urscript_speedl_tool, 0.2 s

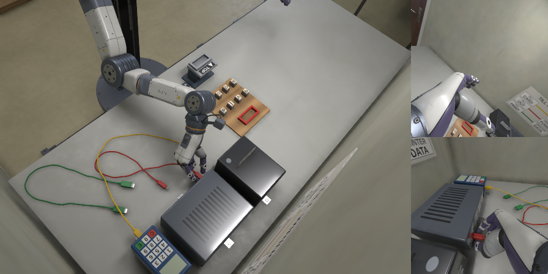R 100 929 402, 44 82 -37, -74 10 -67, 8, tips 10 32 123, 15 64 126, 6 45 63, -10 43 56, -22 42 51. L 267 601 835, 1 30 -95, -100 -5 -2, 96, tips 15 12 123, 21 -106 124, 4 -106 125, -13 -107 122, -28 -104 102. Camera 978, 11 86 50, 99 -13 0

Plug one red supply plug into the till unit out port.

speedl(in_tool([0.005, -0.010, -0.113, 0.00, 0.00, 0.00]), a=5) # right
rq_move(179) # right
set_thumb([0.015, -0.021, 0.005]) # right
set_index([0.003, 0.026, -0.002]) # right
set_middle([0.000, -0.010, 0.032]) # right
set_ring([0.000, -0.001, 0.012]) # right
set_little([0.000, -0.001, 0.016]) # right
speedl(in_tool([0.000, -0.001, 0.000, 0.00, 0.00, 0.00]), a=5) # left
rq_move(0) # left
set_thumb([0.000, 0.000, 0.000]) # left
set_index([0.000, 0.000, 0.000]) # left
set_middle([0.000, 0.000, 0.000]) # left
set_ring([0.000, 0.000, 0.000]) # left
set_little([0.000, 0.000, 0.000]) # left
